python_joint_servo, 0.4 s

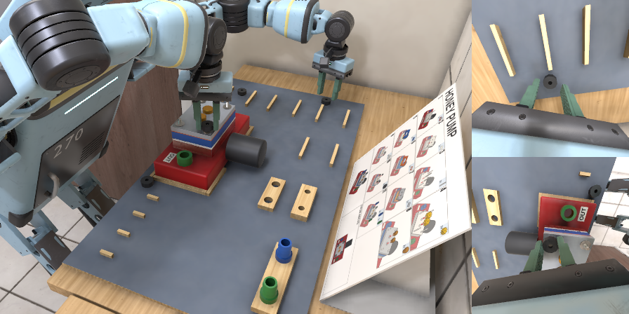R joints 157 -5 -108 91 -49 71 153, 382 102 143, 0 0 -100, -94 -35 0, 28. L joints 128 56 -104 58 98 -89 69, 583 533 48, 0 0 -100, -93 37 0, 42. Torso joints 398. Base. Camera 714 -551 626, -29 73 -62, 92 38 1
right.servo_j([2.732, -0.095, -1.888, 1.597, -0.860, 1.247, 2.672])
right.gripper.move(0.028)
left.servo_j([2.229, 0.971, -1.812, 1.008, 1.704, -1.547, 1.210])
left.gripper.move(0.042)
torso.move(0.398)
base.move(0.000, 0.000, 0.000)

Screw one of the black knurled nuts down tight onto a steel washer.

right.servo_j([2.747, -0.099, -1.902, 1.598, -0.841, 1.234, 2.766])
right.gripper.move(0.021)
